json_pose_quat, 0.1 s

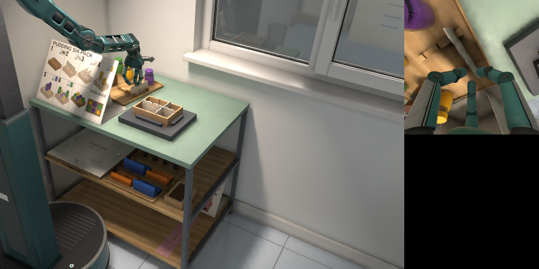R 594 -114 878, -7 2 -100, -95 -29 6, 22, tips 0 -19 152, 17 10 152, -17 10 152. Base. Camera -911 -1135 1795, 77 32 -56, 42 -90 6
{"arm": {"position": [0.594, -0.114, 0.878], "rotation": [0.014, 0.803, -0.595, -0.034], "gripper": 0.022, "thumb": [0.000, -0.019, 0.152], "index": [0.017, 0.010, 0.152], "middle": [-0.017, 0.010, 0.152]}, "base": [0.000, 0.000, 0.000]}

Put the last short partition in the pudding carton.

{"arm": {"position": [0.595, -0.115, 0.861], "rotation": [0.013, 0.804, -0.594, -0.031], "gripper": 0.015, "thumb": [0.000, -0.014, 0.152], "index": [0.013, 0.008, 0.152], "middle": [-0.013, 0.008, 0.152]}, "base": [0.000, 0.000, 0.001]}
